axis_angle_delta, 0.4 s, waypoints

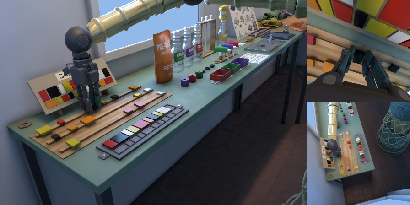R 905 -233 32, 0 0 -100, -54 -84 0, 32. Camera 607 585 414, 8 -90 -43, -100 -5 -7

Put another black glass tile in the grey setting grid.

position: -0.2 0.0 0.1; gripper: 2.1
